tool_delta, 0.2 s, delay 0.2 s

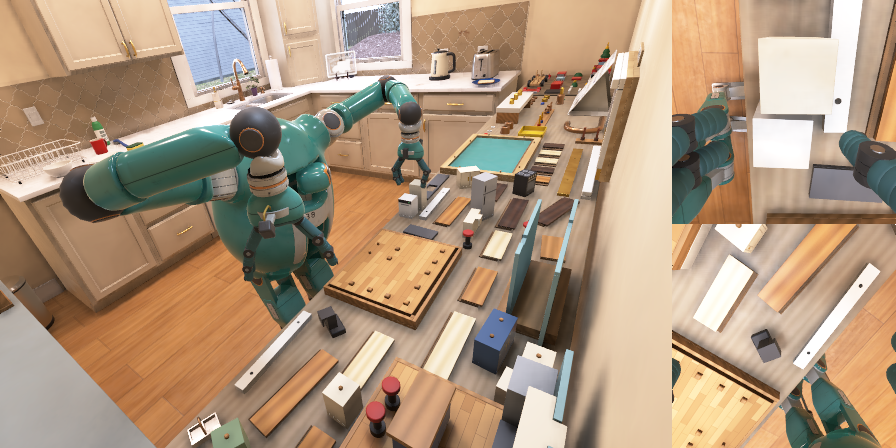R -130 359 490, 1 100 0, -100 1 -4, 126, tips 0 -75 146, 12 74 147, -12 74 147. L 193 522 1110, 0 100 0, 79 0 -62, 69, tips 0 44 146, 12 -43 147, -12 -43 147. Base. Camera 639, -7 51 86, 99 13 0

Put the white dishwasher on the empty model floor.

R500500500t500500500i500500500m500500500 L474500538500500499499t500498500i500502500m500502500 B500500500
